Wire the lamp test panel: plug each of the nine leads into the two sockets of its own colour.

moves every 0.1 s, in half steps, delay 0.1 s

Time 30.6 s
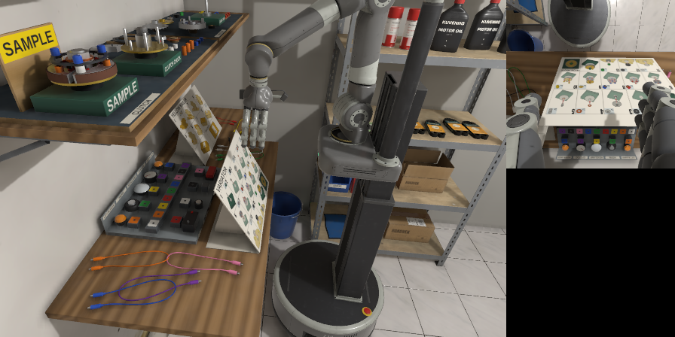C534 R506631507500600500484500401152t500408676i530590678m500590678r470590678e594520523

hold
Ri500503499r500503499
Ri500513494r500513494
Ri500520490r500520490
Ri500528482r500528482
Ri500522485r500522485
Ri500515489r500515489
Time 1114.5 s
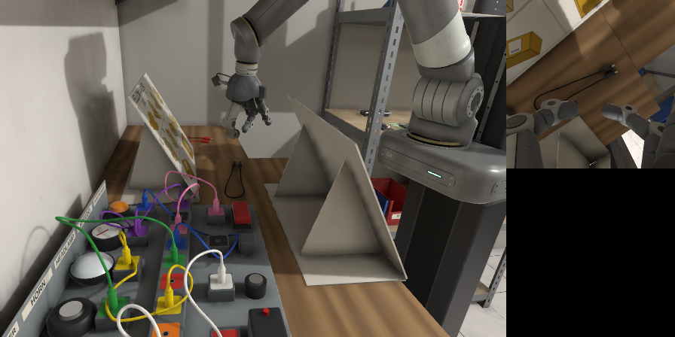C522 R495566485496599510546493588032t500471658i530624657m500526660r470623658e561451418

R491462501517470500500t500504498i500497503m500494498r500498502
R492476503520446494500t500499500i500501499m500499500r500501499
R492488503522432485500t500502499i500499501m500496499r500499500
R494492502521426481500t500501501i500501499m500500502r500501499
R494494502520426479500t500501500i500501499m500498500r500501499
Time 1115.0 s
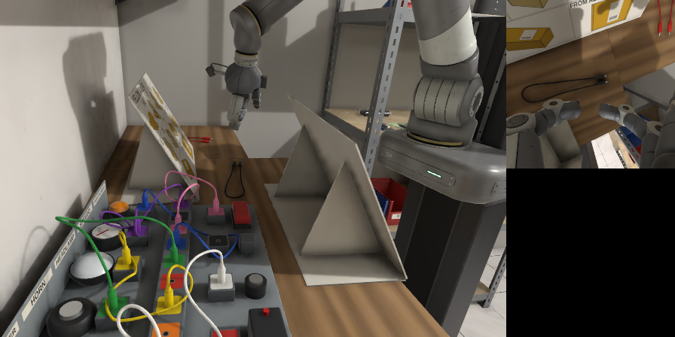C522 R493558486493596525503475597024t500474657i530622660m500521659r470622660e569446416

R493496504520428477500t500504499i500499500m500494498r500499500
R493498504519428475500t500501500i500503497m500498500r500503497
R492500503519428470500i500505496m500502501r500505496
R495502503517430469500t500500501i500503497r500505496
R496504505517432469500i500505496r500505496
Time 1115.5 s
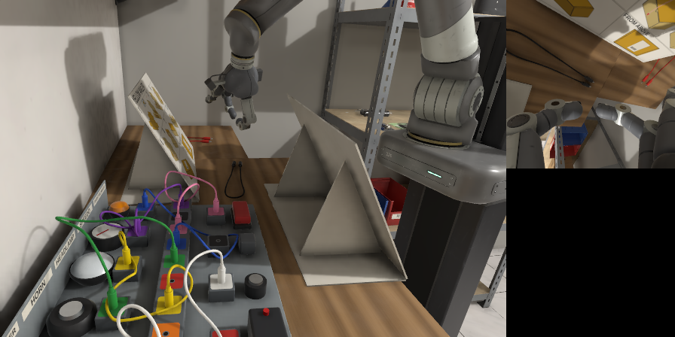C522 R491558487494592538434468568020t500476657i530622660m500520659r470622660e570445418

R496506505518432466500
R497508502517432462500
R496508501516434460500e488508493
R498508501515436461500r500502498e491508494
R498508501515436458500
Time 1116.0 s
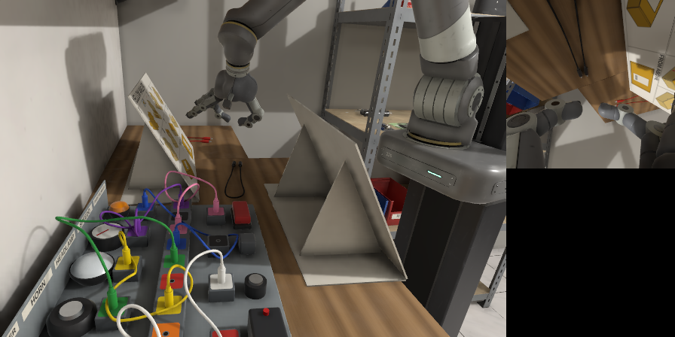C522 R490559488496587548401488512022t500476658i530624657m500521660r470623659e568446418

R498508501514436457500
R497508499513436455500r500503497
R498506501513438452500
R498506501512440451500
R497508499512440451500
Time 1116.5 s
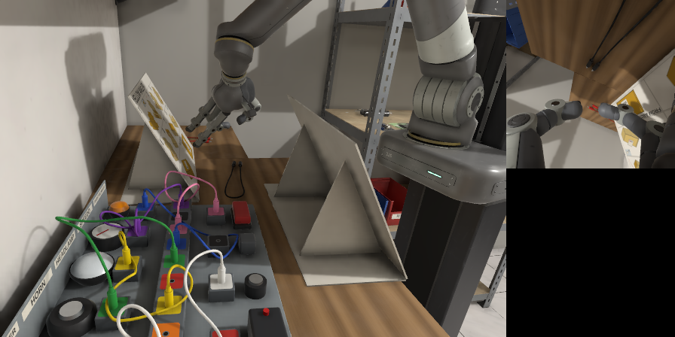C522 R490561489499581559417532454022t500476658i530625657m500521660r470623659e565447418

R500510500511442449500
R502508499510444447500
R498508501509444446500
R498508501509446443500
R500508500508446441500
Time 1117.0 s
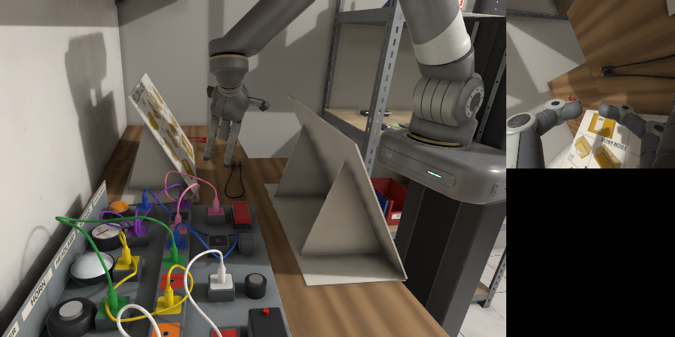C522 R489563489503573568487568428022t500476658i530625657m500521660r470622659e560451419

R500508500506448441500
R500508500506450441500
R498508501504452439500
R500510500505452436500
R500510500503452437500
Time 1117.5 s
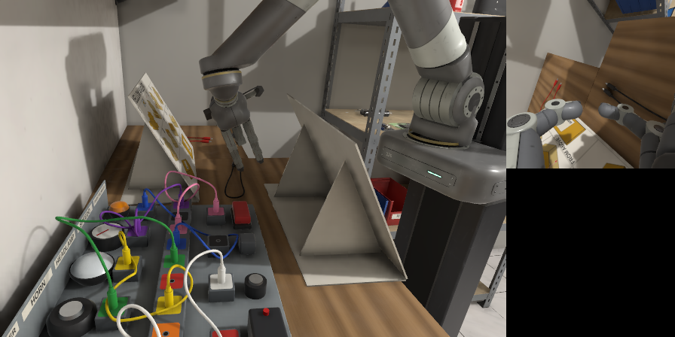C522 R489565489508565575559557444022t500476658i530625657m500521660r470622659e555455419

R501510502502454436500
R501512502502456436500
R501514502501460437500
R501524502502462438500
R504558507508468448500
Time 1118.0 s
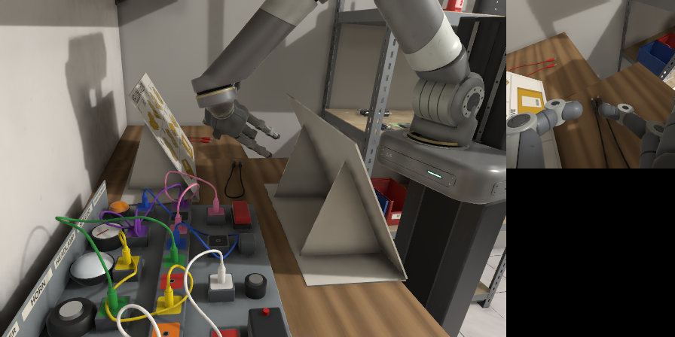C522 R490568490512558581596513476022t500476658i530625657m500521660r470622659e550459419

R506592505513474462500e450578462
R499592503508480476500
R496570501498490487500
R498536504497496495500
R498512501
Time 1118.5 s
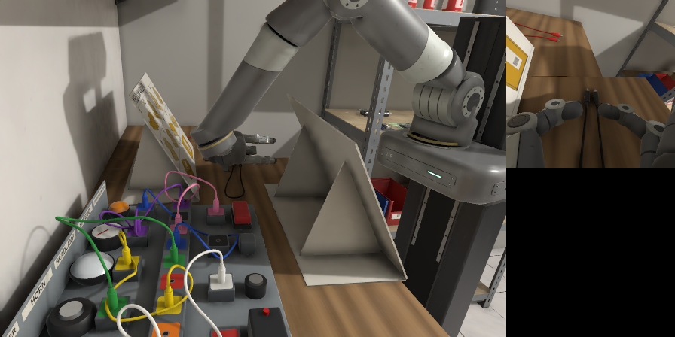C522 R490588491512548587598480498022t500476658i530625657m500522660r470622659e539476414

hold
hold
R503510519
R506524537499502498500
R507528546
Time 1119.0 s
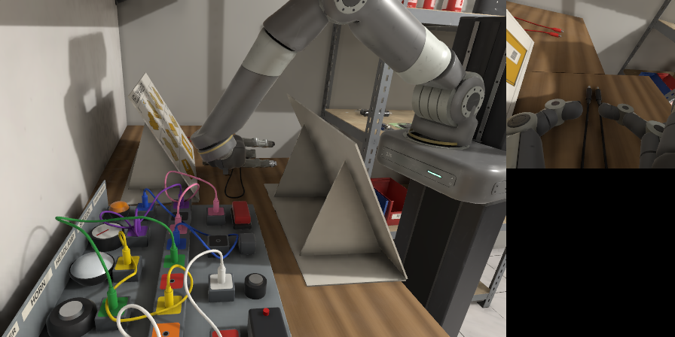C522 R490590493511549587598480499022t500476658i530625657m500522660r470622659e538477414

R505526543
R506518530
R503510515
R503508508
hold
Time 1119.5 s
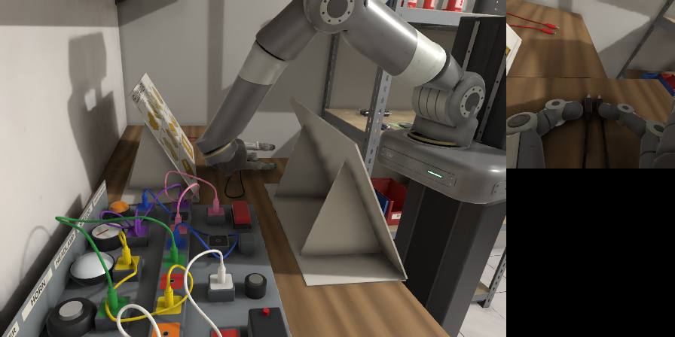C522 R491596501512549586598480498021t500477657i530625657m500521660r470622659e534481418

hold
Rt500499501
Rt500504501m500497501r500502498
Rm500496501
Rt500505500m500496501
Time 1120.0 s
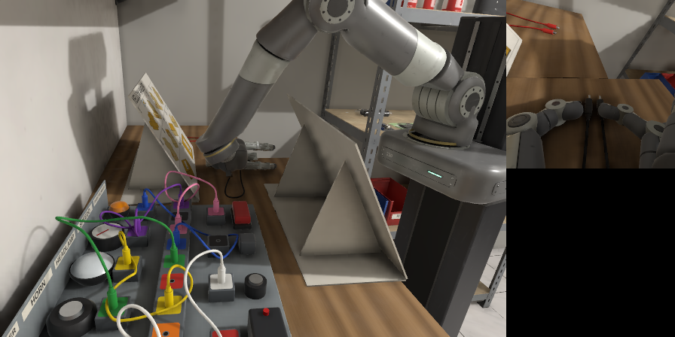C522 R491596502511550586598480498018t500478658i530625657m500520659r470622659e535481418

Rt500504500m500496501
Rt500504500m500496501
Rm500496501
Rt500504500m500496501
Rt500504499m500497501
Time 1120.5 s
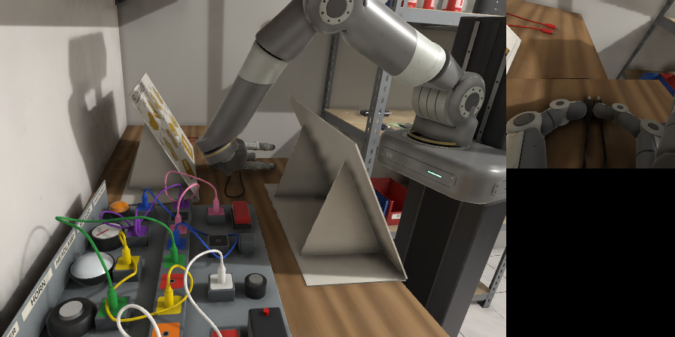C522 R491596502512549586598480498007t500482658i530625657m500513659r470621660e534481418

Rt500504499m500497501
Rt500500499m500501501
Rt500505496i500497502m500493496r500501499
Rt500510493i500494505m500485491r500498502
R500506500t500514491i500493506m500479487r500494505
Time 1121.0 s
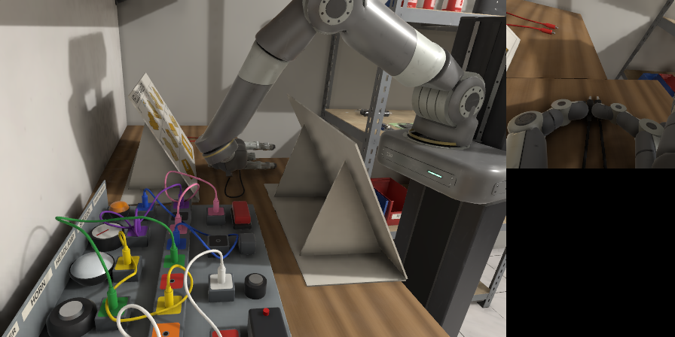C522 R491596502513549586598479498004t500484658i530623658m500512658r470621661e534481418

R500500500i500492506m500479488r500492506
R500494500i500492506r500491506
R502488499t500515491i500492506r500493505
R500480500i500492505m500484491r500492505
R499474498t500512493i500492505r500492505
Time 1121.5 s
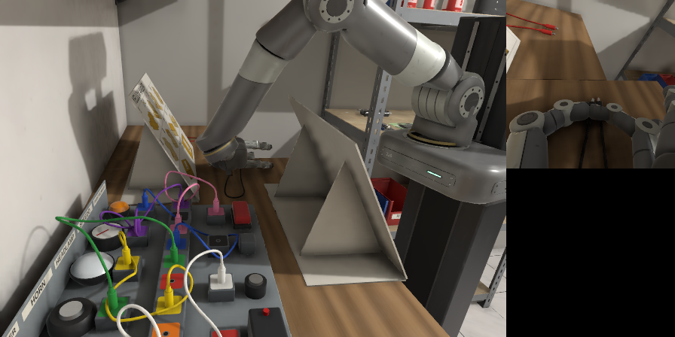C522 R491594502512549586598479498000t500488656i530612667m500506655r470610668e535479419

R500472500t500512493i500492505
R500482500t500513493i500492505m500483491r500495503
R502494499i500492505m500483490r500496502
Rt500511493i500493504m500484491r500495503
Rt500508495i500492504m500489494r500492504
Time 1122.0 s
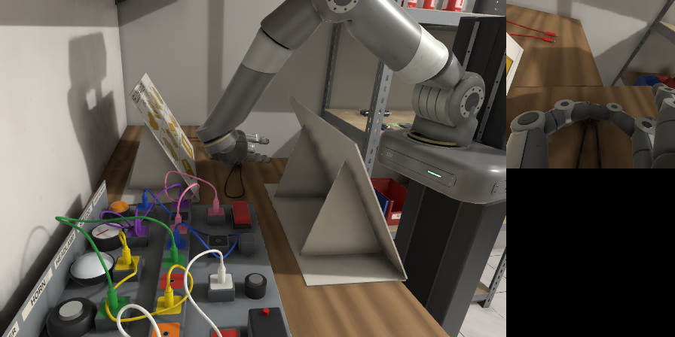C522 R491589502512549586598479498000t500489657i530601674m500506657r470602673e537476419

Rt500505496i500493503m500493496r500492504
R498496494t500501497i500502499m500498498r500501499
R498492487t500492500i500516491m500509502r500515491
R498490482t500486500i500525484m500518503r500526483
R498490479t500486501i500521486m500518504r500521486
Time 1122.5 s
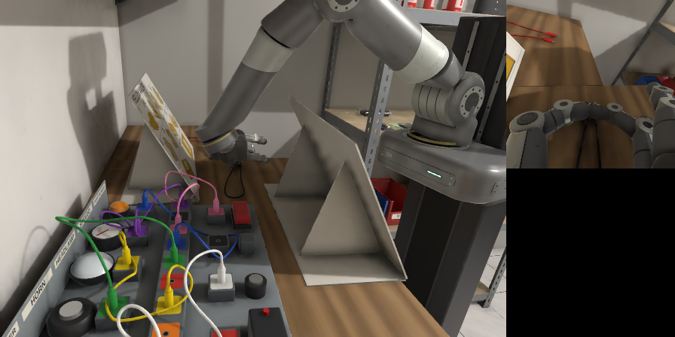C522 R491588500512549586598479498001t500485657i530603673m500509657r470603672e538475418

R497488481t500491501i500515489m500512502r500515489
R497488481i500510492m500504501r500509493
R498492487t500499500
Rt500501500m500499500
hold
